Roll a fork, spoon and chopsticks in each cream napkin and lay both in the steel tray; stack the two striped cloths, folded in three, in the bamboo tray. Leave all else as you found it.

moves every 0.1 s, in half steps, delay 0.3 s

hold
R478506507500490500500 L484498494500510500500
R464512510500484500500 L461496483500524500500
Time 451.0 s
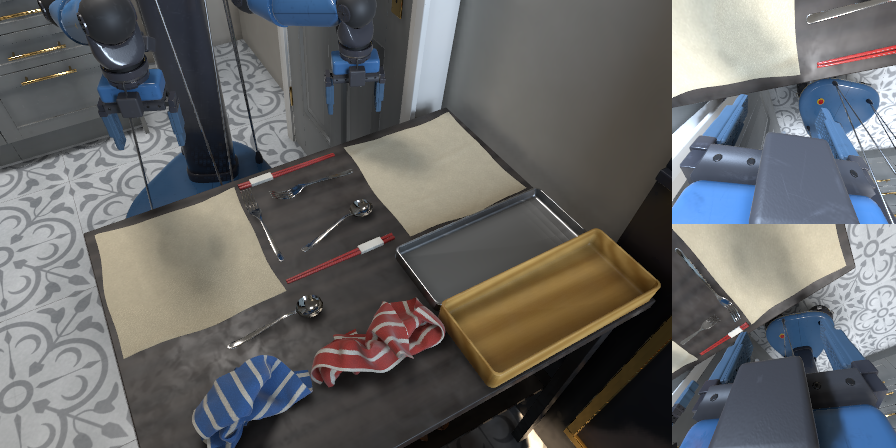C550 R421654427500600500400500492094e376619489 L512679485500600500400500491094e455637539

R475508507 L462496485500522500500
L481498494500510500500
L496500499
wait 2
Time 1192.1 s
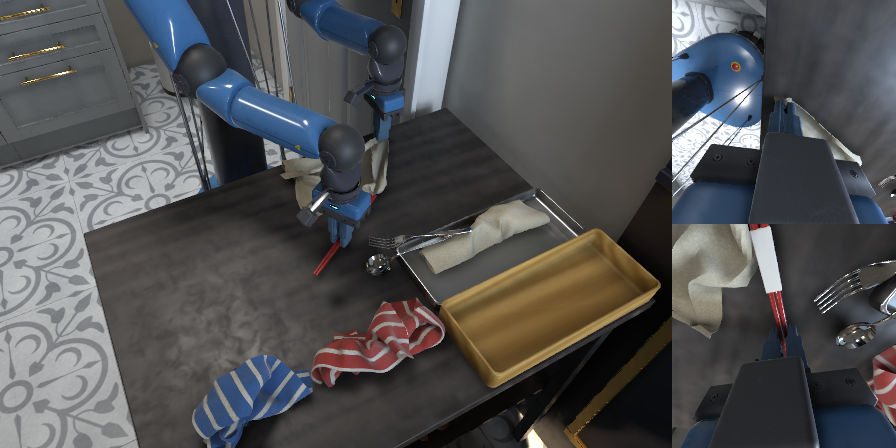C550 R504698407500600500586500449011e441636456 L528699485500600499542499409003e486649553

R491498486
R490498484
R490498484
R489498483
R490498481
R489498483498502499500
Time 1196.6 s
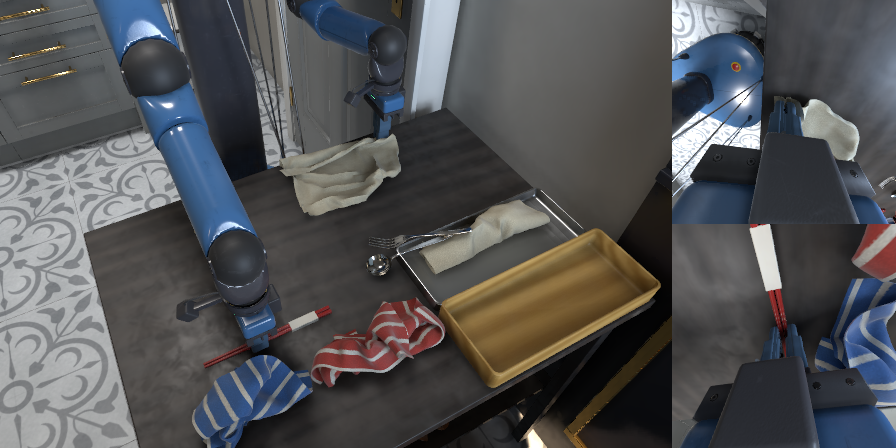C550 R469700354500600500545500411011e435614421 L528699485500600500542500409003e486649553

hold
hold
hold
hold
R500500500500500500508
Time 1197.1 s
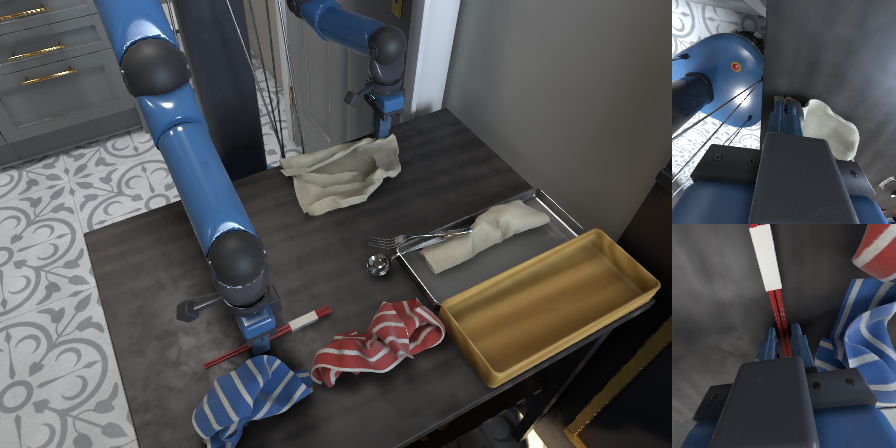C550 R469701354500600500545500411021e435613421 L528699485500600500542500409003e486649553

hold
hold
hold
hold
hold
R499484502
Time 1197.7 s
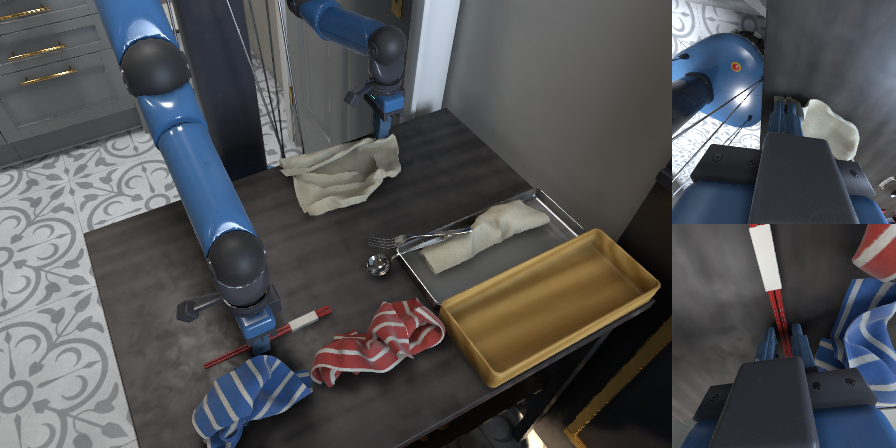C550 R469701354500600500545500411024e435613421 L528699485500600500542500409003e486649553

R500470504
R501468512
R501470523
R503480547
R506488571500500500503
R509492588
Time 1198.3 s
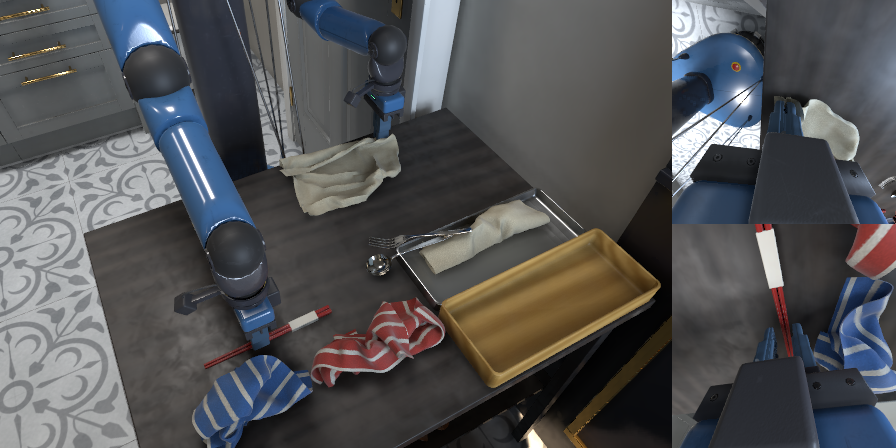C550 R469696355500600500545500411024e433619424 L528699485500600500542500409003e486649553

R510494598
R509496599
R509498599
R509498599
R511498600
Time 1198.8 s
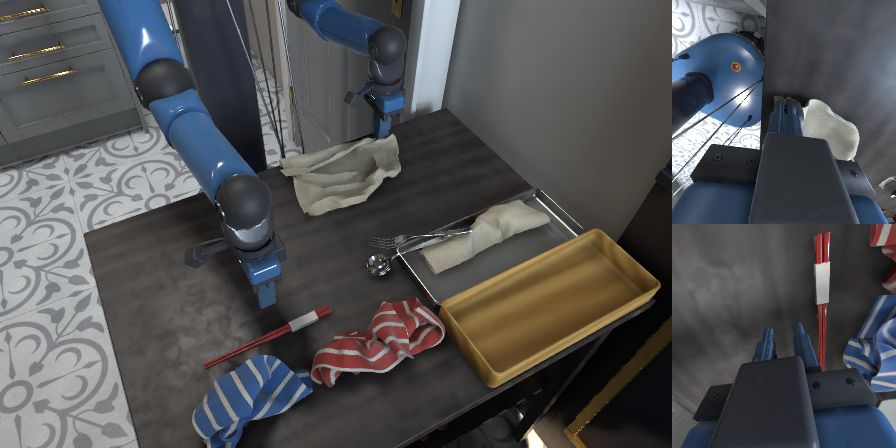C550 R471692375500600500545500411027e428635443 L528699485500600500542500409003e486649553

R512496599
R510496598500500500503
R509498599
R510498598
R509498595503500499500
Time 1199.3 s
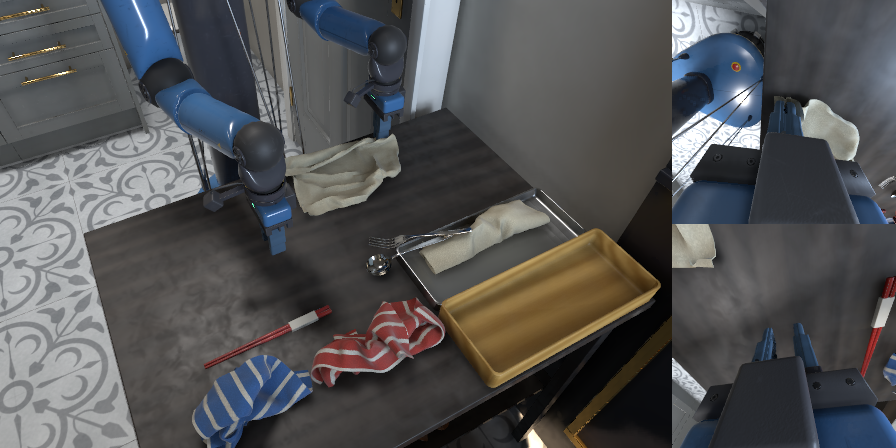C550 R473691402500600499545500411027e422645462 L528699485500600500542500409003e486649553

R510498590
R508502581
R507506569
R505510564
R505510559
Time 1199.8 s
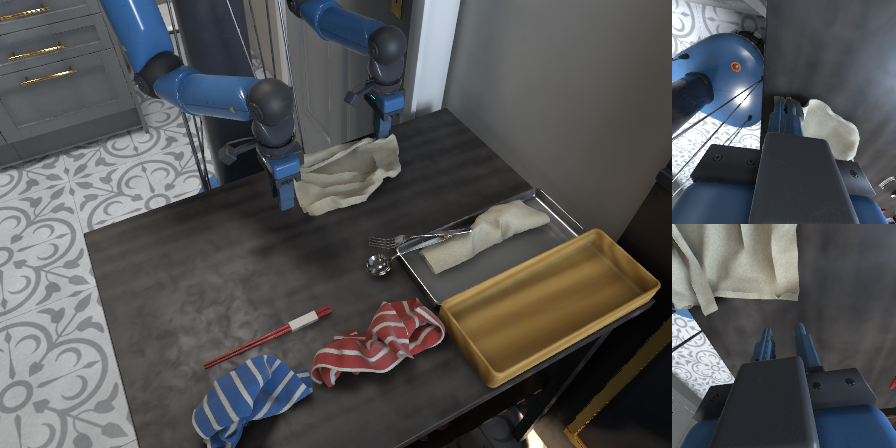C550 R476690428500600499545499411030e414649476 L528699485500600500542500409003e486649553

R506508555
R505508547
R501506532
R501502516
R501500507
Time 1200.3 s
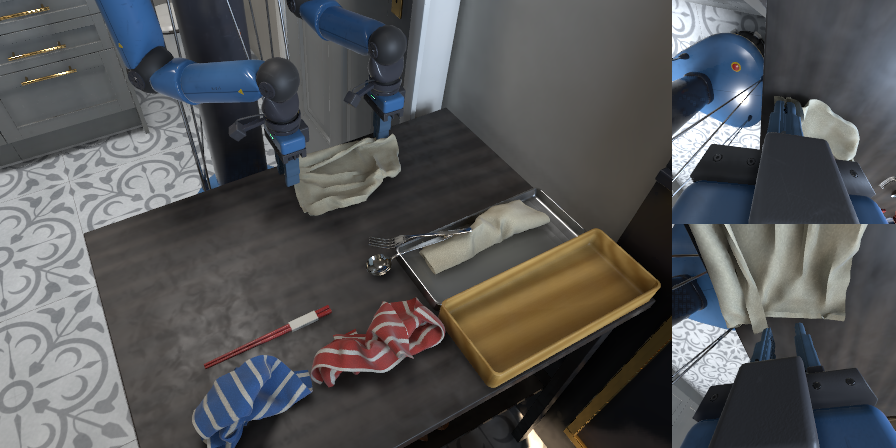C550 R478692446500600500545500411030e409651482 L528699485500600500542500409003e486649553

hold
R500500500
hold
hold
R495504504
R489510508500500500503
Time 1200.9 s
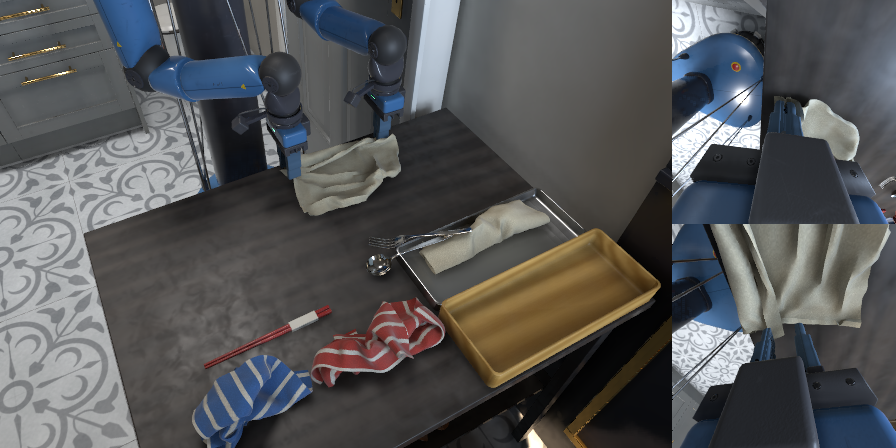C550 R478693450500600500545500411030e407651484 L528699485500600500542500409003e486649553

R488512510
R488510510499500502500
R493512505
R497518501
R500518500
R500516500
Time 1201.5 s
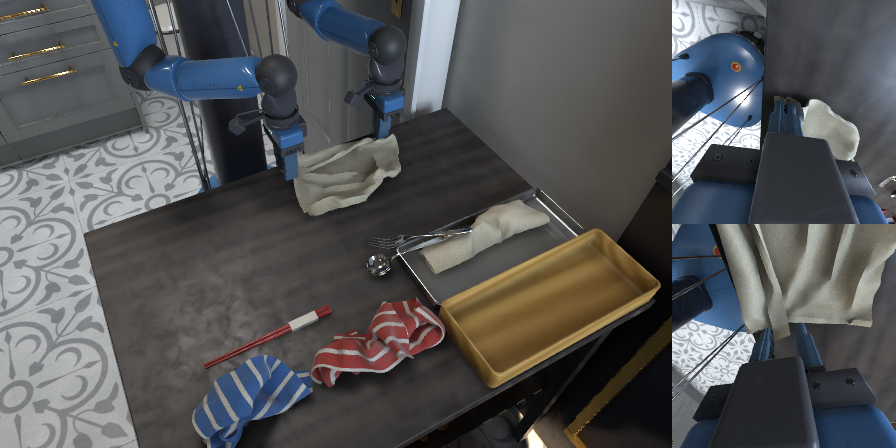C550 R475695452500600500545500411033e404651485 L528699485500600500542500409003e486649553

R499510502
hold
hold
hold
R501500498500500500495
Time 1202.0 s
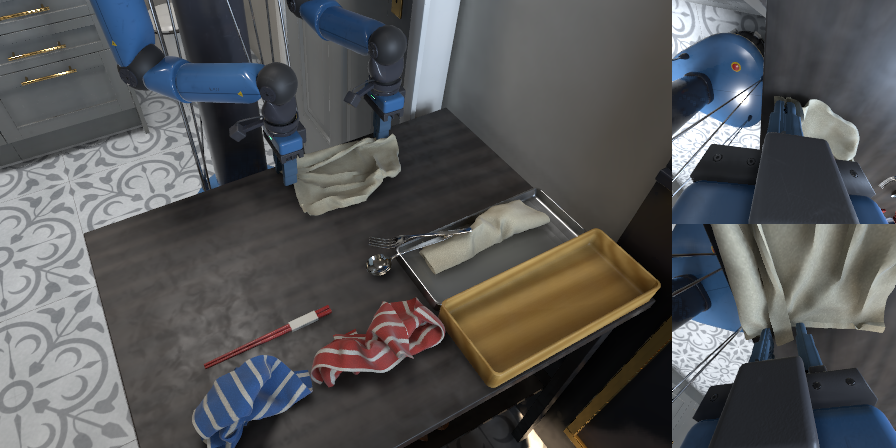C550 R475699453499600500545500411033e403651485 L528699485500600500542500409003e486649553

hold
hold
R500498500500500500495
hold
R500500500500500500495
hold
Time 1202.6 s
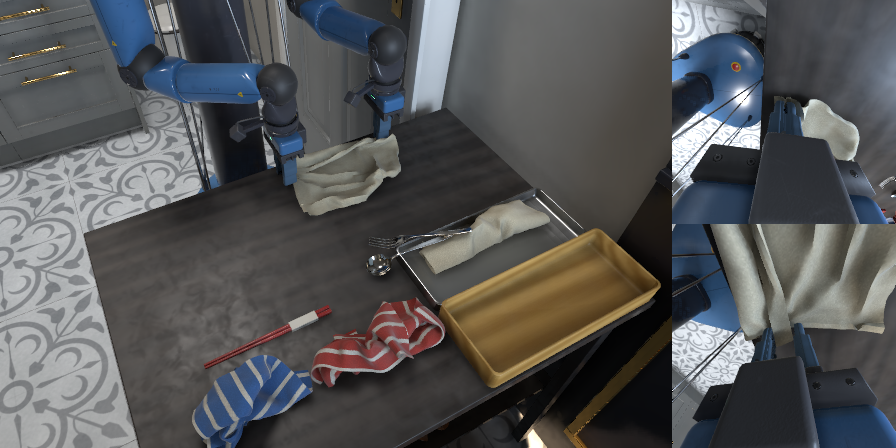C550 R475699452499600500545500411023e403651485 L528699485500600500542500409003e486649553

R500500500500500500495
hold
R500498500500500500496
hold
R500500500500500500497
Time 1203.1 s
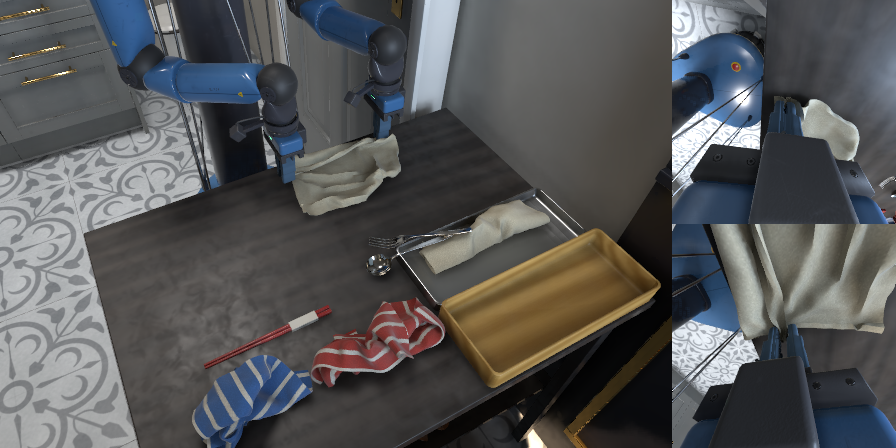C550 R475699452499600500545500411013e403651485 L528699485500600500542500409003e486649553

hold
hold
hold
R499500502500500500497
hold
hold
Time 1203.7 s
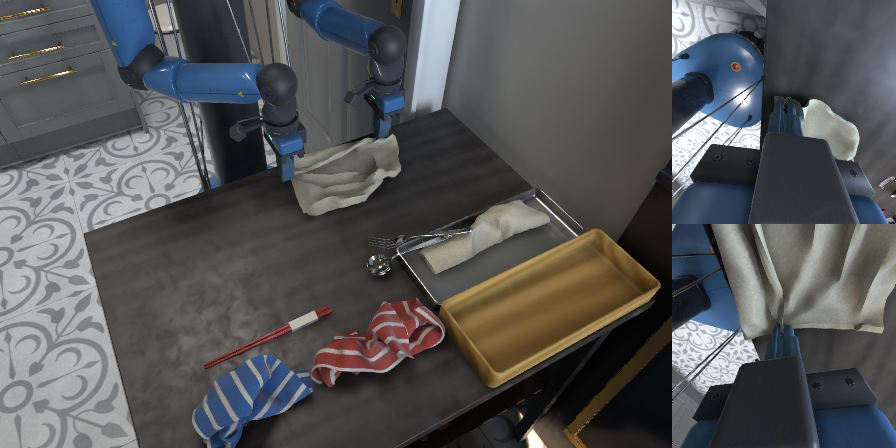C550 R475699452499600500545500411003e403651485 L528699485500600500542500409003e486649553

R500498500500500500505
hold
hold
hold
hold
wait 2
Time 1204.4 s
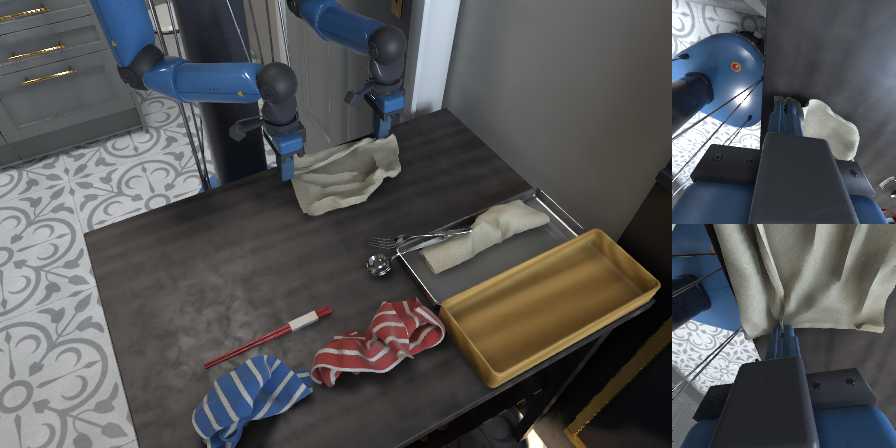C550 R475699453499600500545500411003e403651485 L528699485500600500542500409003e486649553

R501484498499500497500 L503482490498498499500
R500466496497500496500 L506464480496496498500
R500460496496500498500 L507458477496498498500
R500460496496500498500 L508460475496498498500
R499460493495500497500 L507460474496498498500
R500458487493500496500 L505458473495498497500
R499454477491500495500 L501454467489498494500
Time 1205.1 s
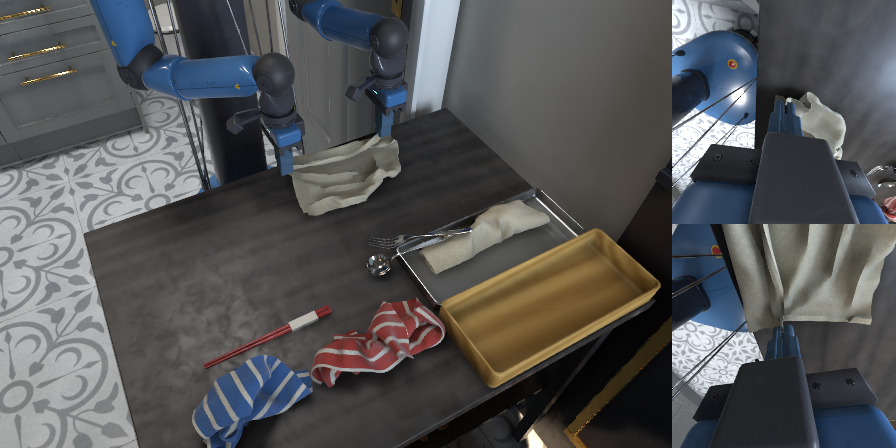C550 R475693452501600498545498411003e403651485 L529693482501600498544497410003e488649550

R498452465488500494500 L498452461486498493500
R498452456484500492500 L498450456483500494500
R500450453482500491500 L496450455483500494500
R501450451481500493500 L494450454484500492500
R499450450481500493500 L494450454482500491500
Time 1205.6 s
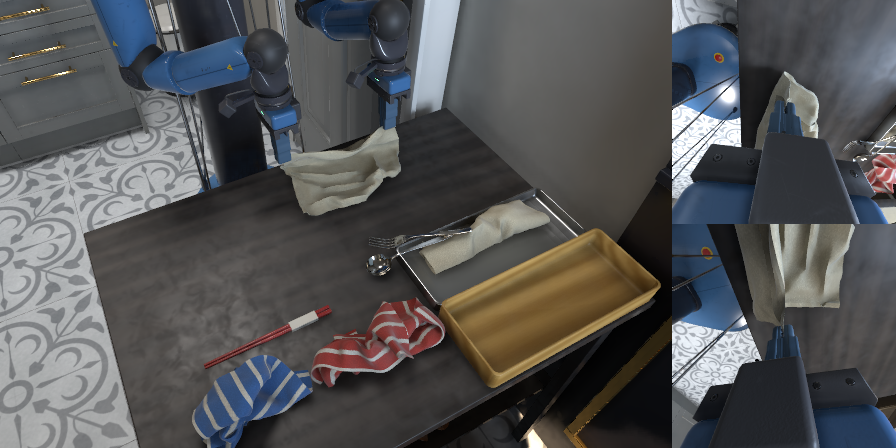C550 R475681447506599490545489412003e404651485 L530681473506599490545488412003e492650545

R497450449482500491500 L495450453482500491500
R495450448482500491500 L494450450482500491500
R492454442484502492500 L490452445484500492500
R490456436484502492500 L487454437484500492500
R487456433482500491500 L486456432484500492500
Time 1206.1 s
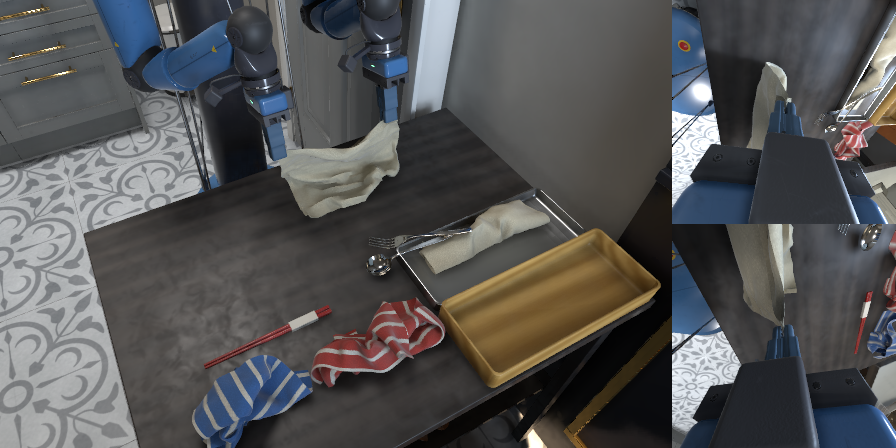C550 R475667433514596474544471415003e406651483 L529667461514596474544471415003e495651540

R486458432481500493500 L486458432482500491500
R484458431483500494500 L483458433481500493500
R483456433484500492500 L483458433483500494500
R483456433484500492500 L484456431484500492500
R484456431482500491500 L484456431484502492500
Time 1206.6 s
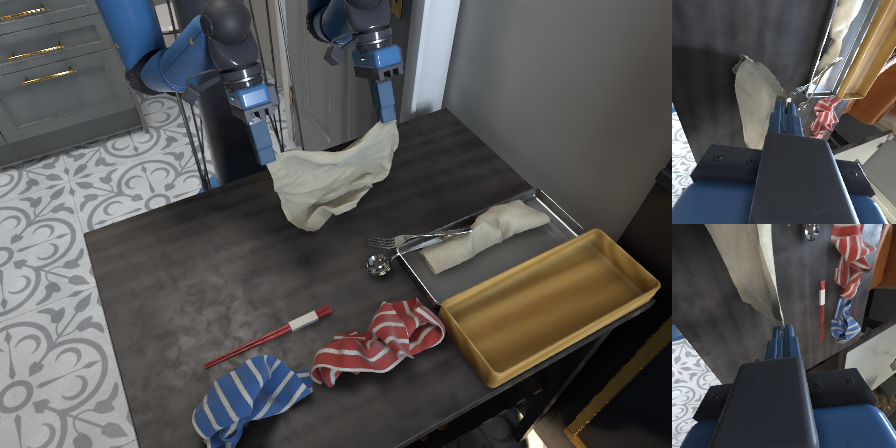C550 R472655415521589460540454421003e409650480 L526655443522589460541454421003e498651529

R486458432484500492500 L484458431484502492500
R486462432486502493500 L486460432486500493500
R486468432489502494500 L485466434489500494500
R485474434492500498500 L487474435493500496500
R485478434 L487478433
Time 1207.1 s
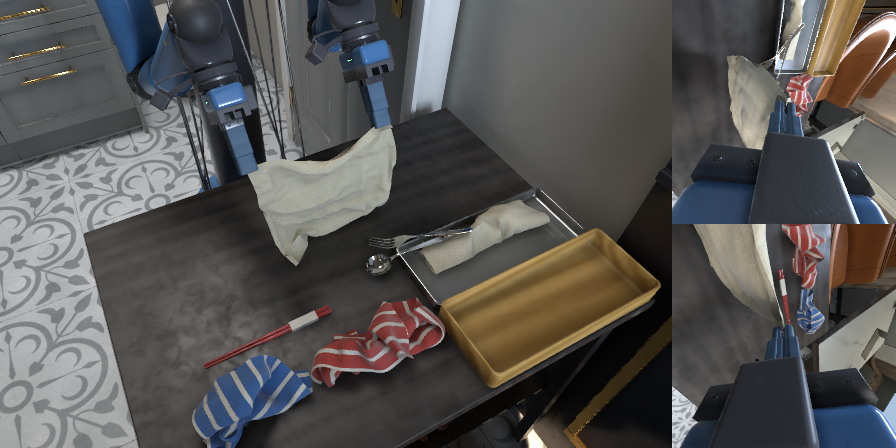C550 R467643397528580447536440429003e412649473 L521643424528580447536440429003e499649515

R487480433496500498500 L487478433496500500500
R487478433 L485480434
R487478435 L486480436
R486480441498500499500 L488480440498500499500
R488484449496500498500 L489482447496500498500
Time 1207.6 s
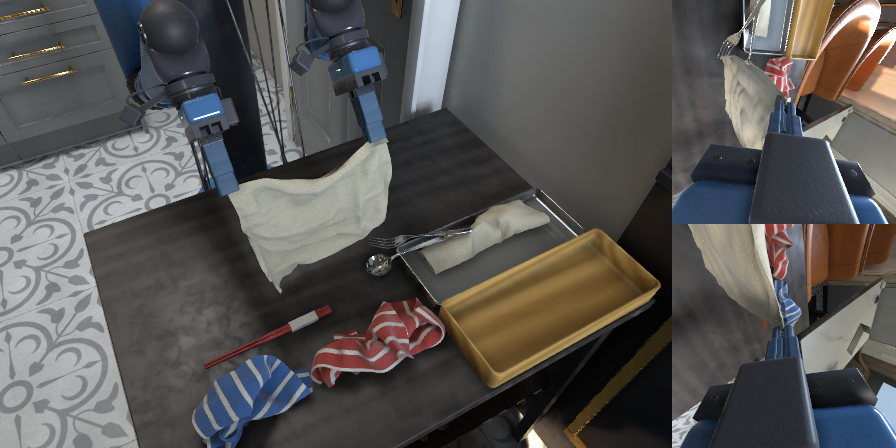C550 R464636378530576442534435432003e416646462 L518636405530576442535435433003e498644500

R493488465 L492488464
R496492482 L496492482
R498496495
R500498500 L500498500
hold
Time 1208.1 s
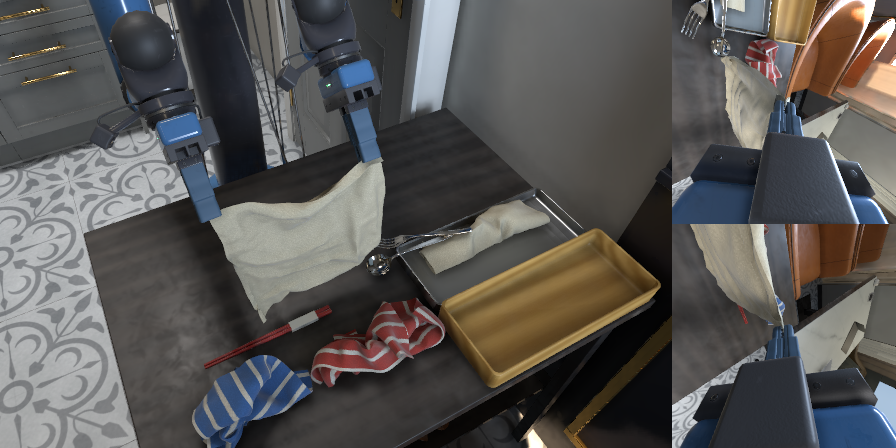C550 R460632363531575441534433433003e418642451 L514631390531574441534433434003e497637488

hold
hold
hold
hold
hold
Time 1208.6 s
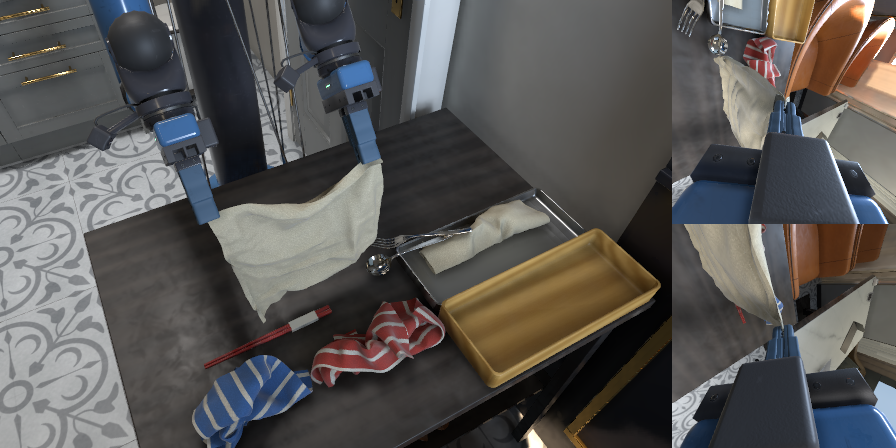C550 R460631362531574441534433434003e418642450 L514631390531574441534433434003e496637487

hold
hold
hold
hold
hold
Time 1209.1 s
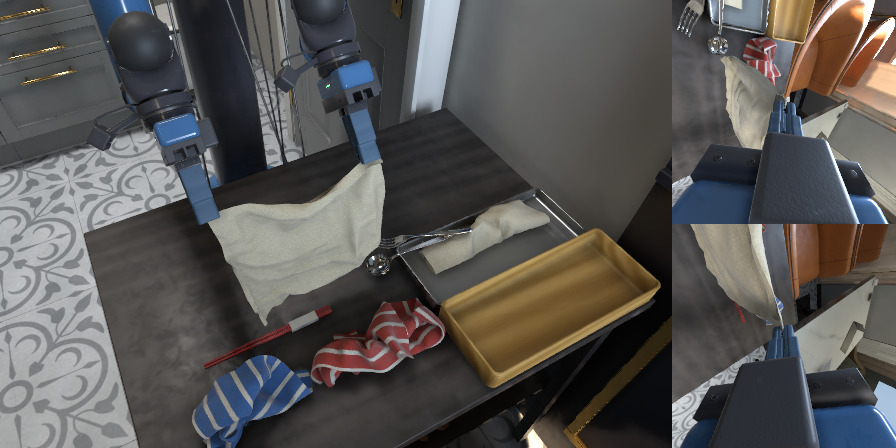C550 R460631362531574441534433434003e418642450 L514631390531574441534433434003e496637487

hold
hold
hold
hold
hold
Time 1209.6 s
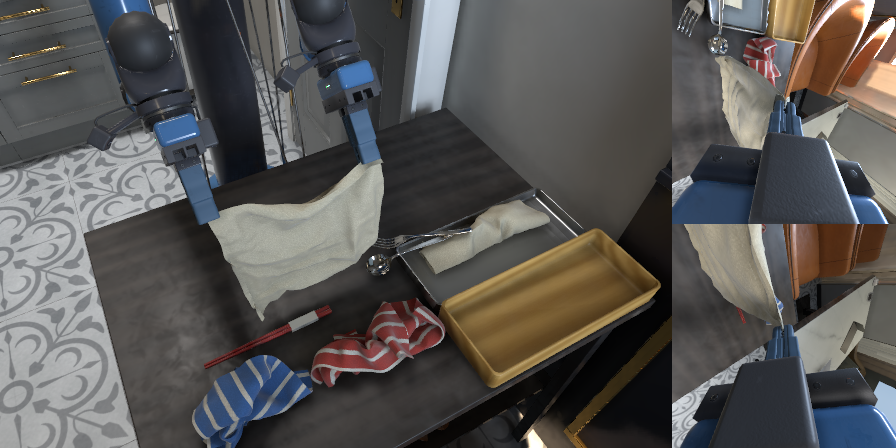C550 R460631362531574441534433434003e418642450 L514631390531574441534433434003e496637487

hold
R494516503502500501500 L494516503502500501500
R488532505504500502500 L487532507504500502500
R486538506505502503500 L486538506505502503500
R485536508505502503500 L486538506505502503500
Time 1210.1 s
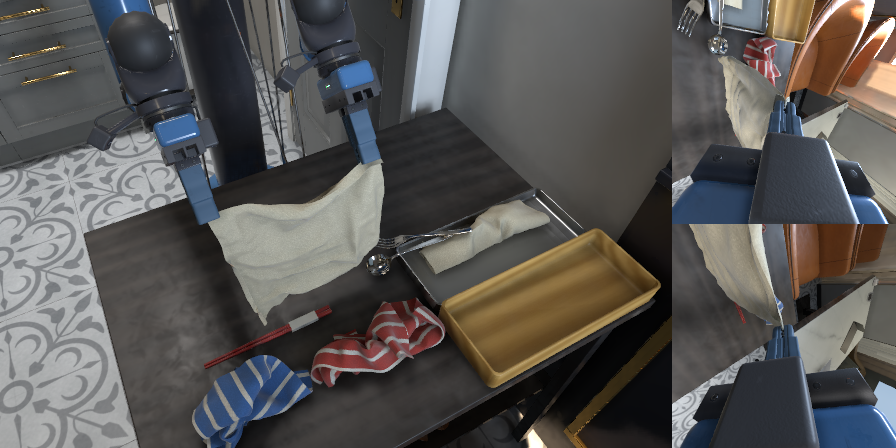C550 R460631362531574441534433434003e418642450 L514631390531574441534433434003e497637487

R486536511504500505500 L484538510505500503500
R486534513504500505500 L484534514507500504500
R485528521507500504500 L484530523507500504500
R482524531507500504500 L482526531507500504500
R481520537507500504500 L482520536507500504500
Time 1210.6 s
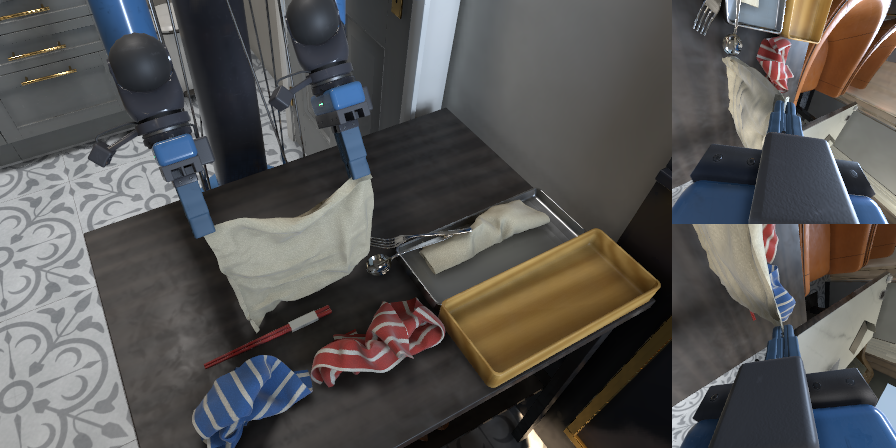C550 R457641364528578444535437431003e415644455 L511641391529578444535437431003e496639491

R480520539509500505500 L481518537509500505500
R480520539509500505500 L480520539509500505500
R480524539509500505500 L479526541509500505500
R479532541511500506500 L481532542511500506500
R478536543512500506500 L480536544512500506500
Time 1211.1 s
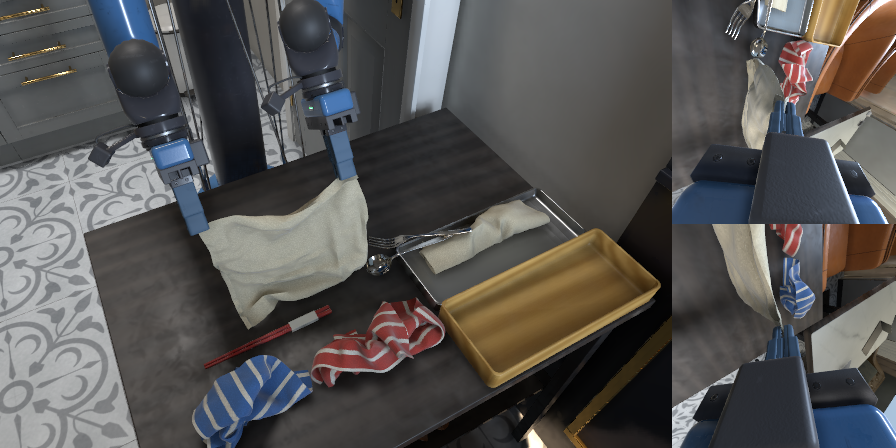C550 R452648372525582449537443427003e412647461 L506648399525583450537444426003e494642496

R477542544514500507500 L478540543512500506500
R477544544514500507500 L477544544514500507500
R478544543512500506500 L477546544514500507500
R480544544512500506500 L478544543512500506500
R479544545514500507500 L480544544513500505500
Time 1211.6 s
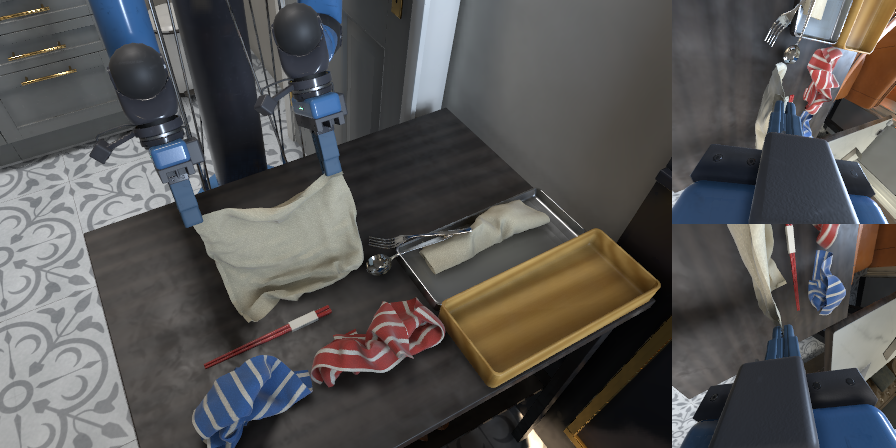C550 R446656382521588457540452422003e408649469 L501656410521588457540452422003e494645504

R477544544515500506500 L479544545514500507500
R478544543515500506500 L477544544514500507500
R478544543514500507500 L478544543514500507500
R479544541512500506500 L479544541514500507500
R481544542512500506500 L481542542514500507500
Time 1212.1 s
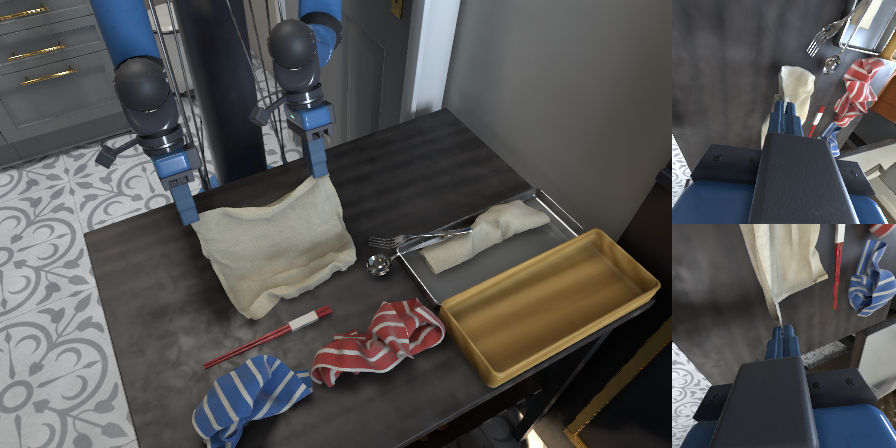C550 R440670395515594470543467416003e404651479 L494670423515594470543466416003e494648513

R480542544514500507500 L479542541512500506500
R478542543514500507500 L478542543512500506500
R479540541512500506500 L479542541512500506500
R480540539512500506500 L482540540512500506500
R481536537511500506500 L481534537511500506500
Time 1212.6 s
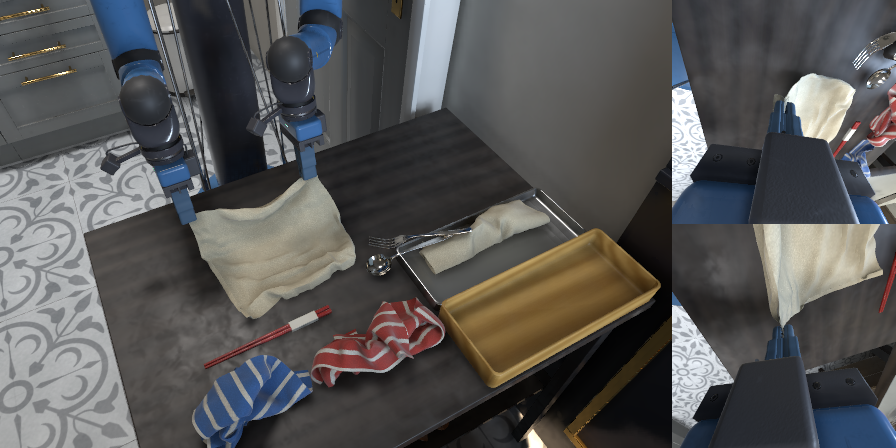C550 R434682407509598483544480413003e401651487 L488682435509598483544480413003e494650520

R481532537509500505500 L481532537511500506500
R483528534509500505500 L482530536509500505500
R483528534509500505500 L484528535509500505500
R484526530507500504500 L486526531507500504500
R488522528507500504500 L486522527507500504500
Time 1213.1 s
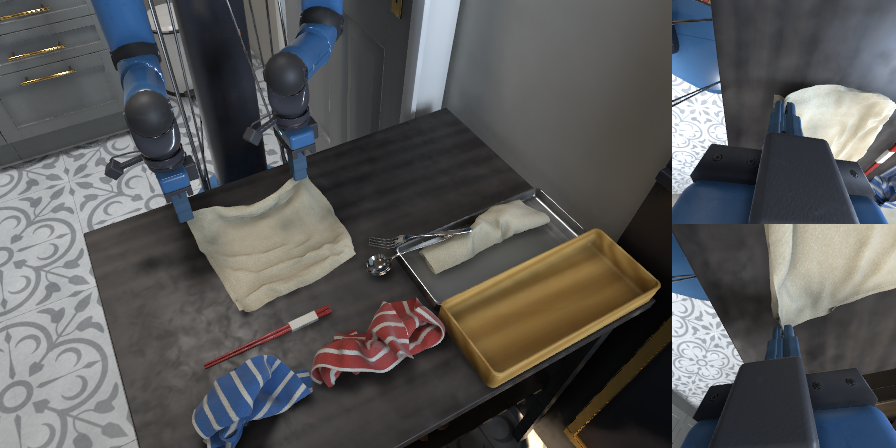C550 R428692418504600493545492411003e398651495 L482692446504600493545492411003e495651526

R491514518 L491514518
R494508511504500502500 L495508509
L498502504501500503500
hold
R500500500 L500500500500500500500
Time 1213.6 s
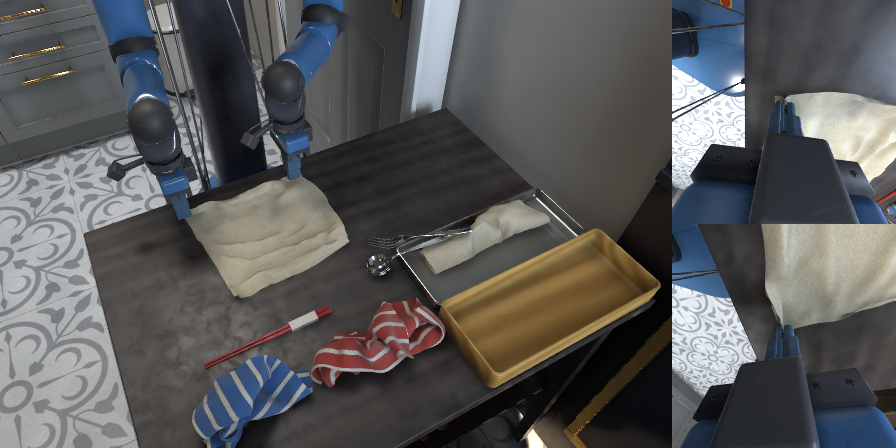C550 R424699425500600499545499411003e396650500 L479699453501600500545500411003e495651531

hold
R500500500500500500515 L500500500500500500515
R500500500498500499500
L500500500501500498500
hold
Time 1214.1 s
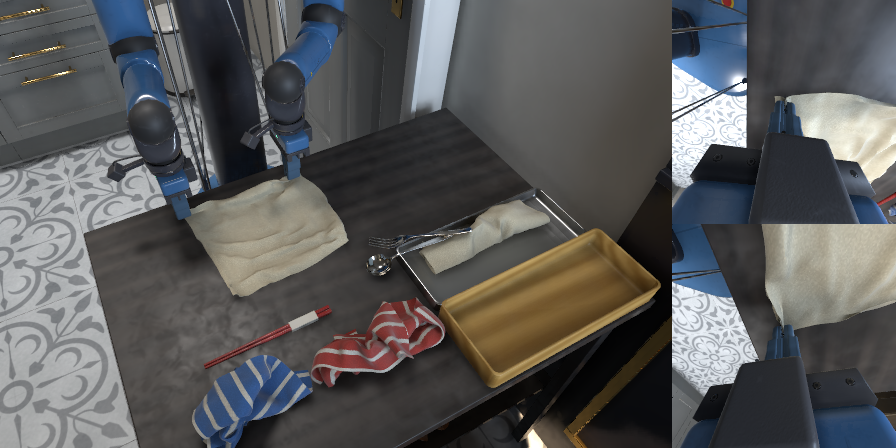C550 R424699426500600500545500411003e396650500 L478699454500600500545500411003e496651531

hold
hold
R500496500 L500496500
R500482500 L500482500
R500468500500500500503 L500468500498500499503
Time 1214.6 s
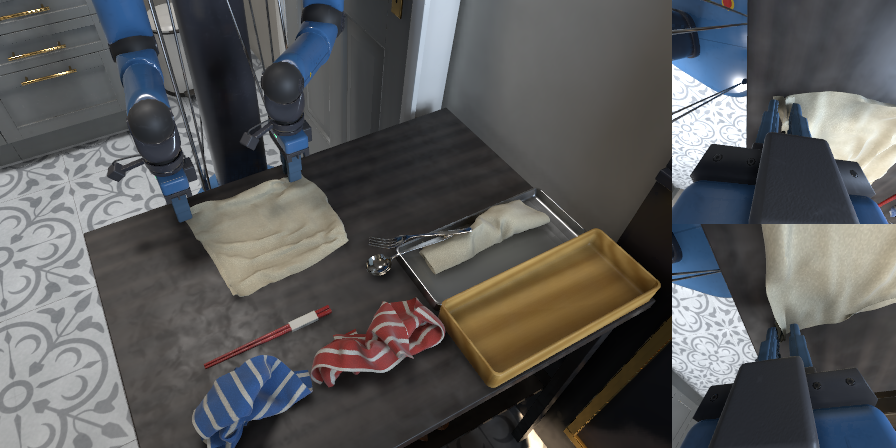C550 R424699426500600500545500411018e396650500 L478699454501600500545500411018e495651531

R500460500 L500462500
R500462500 L500464500
R499478502 L500478500
hold
hold
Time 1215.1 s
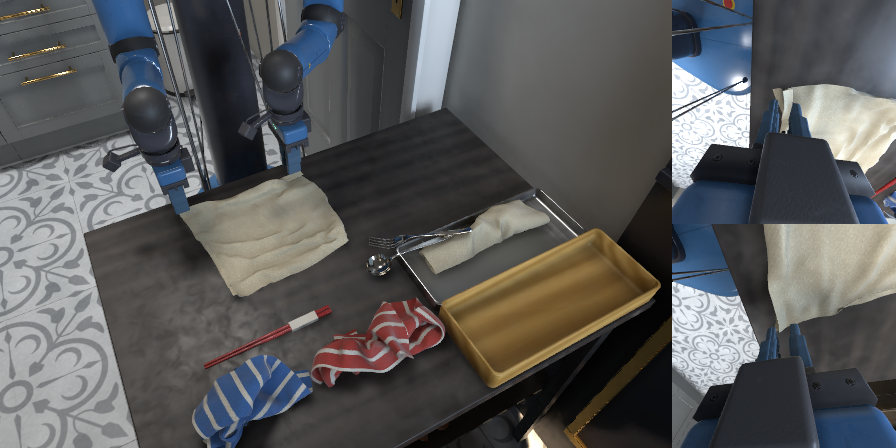C550 R424692426500600499545499411020e396650499 L478692454501600499545499411020e495651530

hold
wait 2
R519490472498500499500 L527486478498500499500
R536480444495500497503 L557474455494500499503
R542478432492500498500 L567472445494500499500
R543480434492500498500 L566472446495502497500
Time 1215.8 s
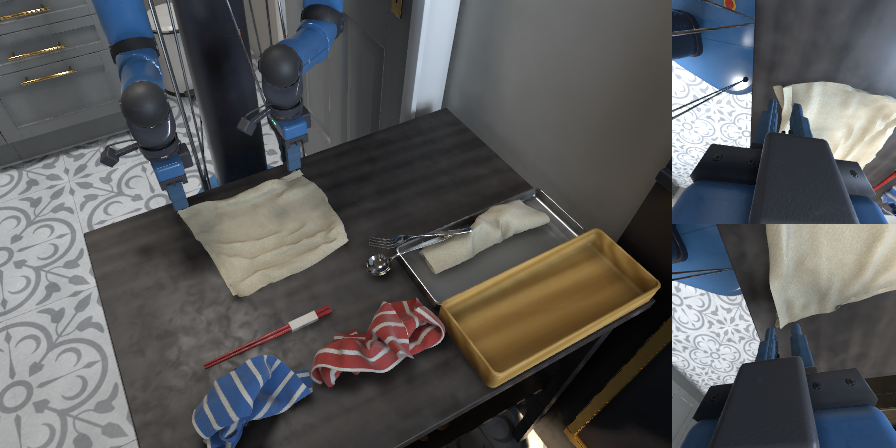C550 R424690426500600500545500411021e396650499 L479690453501600500545499411021e495651530

R542480436495500497500 L566472446495504497500
R543482434495500497500 L568476447495506497500
R544490433 L571482449496512498500
R546498429500500500500 L575490446501520498500
R549504426502500501500 L578496446503526499500
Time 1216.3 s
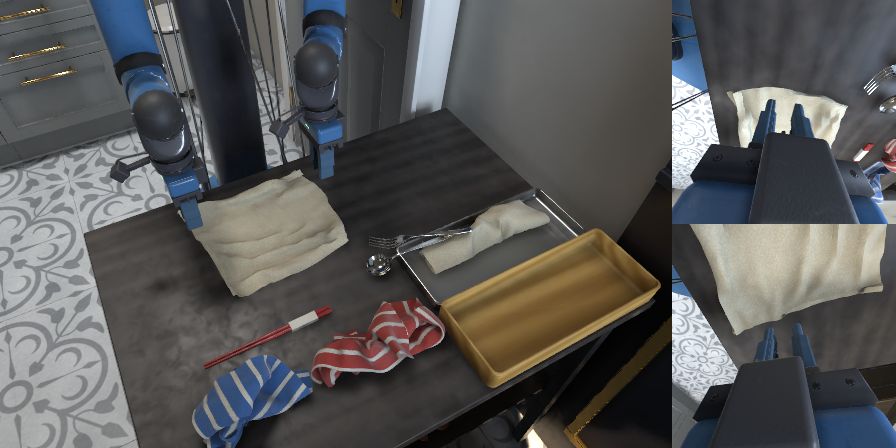C550 R436685407502600494545493411024e403651482 L497683438502600494544494410024e496650519

R552506426504500502500 L580498445504530500500
R549506426 L580498445504530500500
R549506426502500501500 L579496447504530500500
R549506426502500501500 L579496448503530499500
R549506426502500501500 L579496448503530499500
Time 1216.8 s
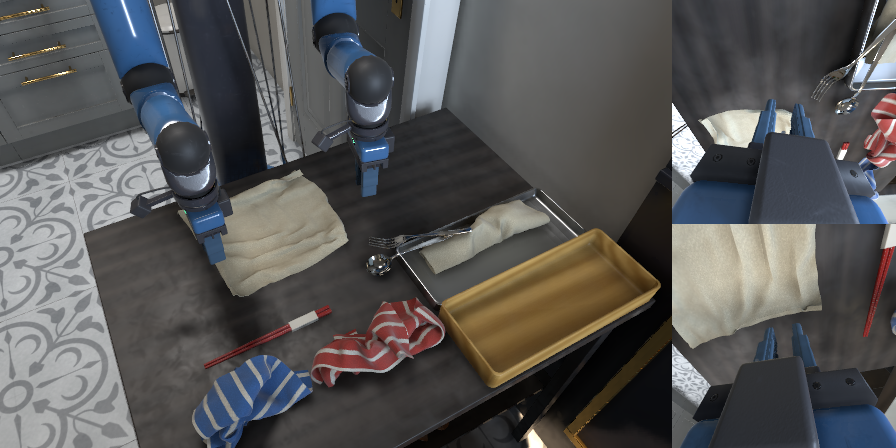C550 R450685387502600495545495411024e413647462 L519681424501600496522496403024e502645503

R551506427503500499500 L573496450504528502500
R551506427503500499500 L565496457504524502500
R547506432502500501500 L544498471501516498500
R539504441502500501500 L523498485499508497500
R525500461 L507498495
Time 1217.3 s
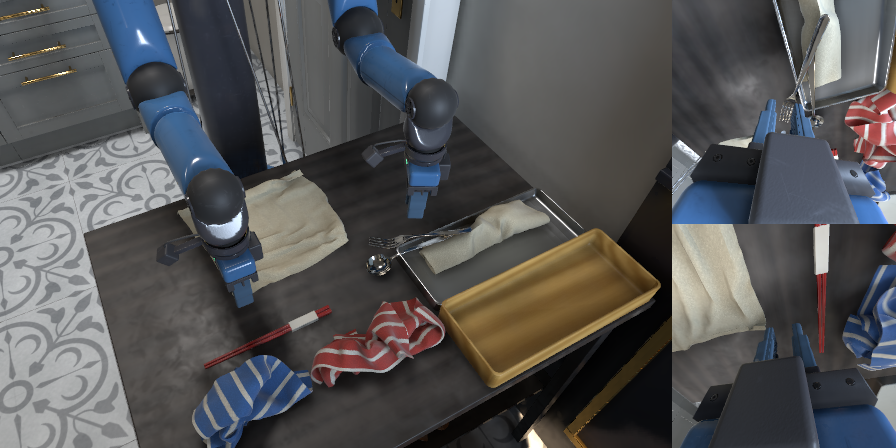C550 R462687369501600498545498411024e425635441 L538680411499600499497499400024e513634486

R512498481500500500500 L501498498500500500500
R505500494
L499498502
hold
hold
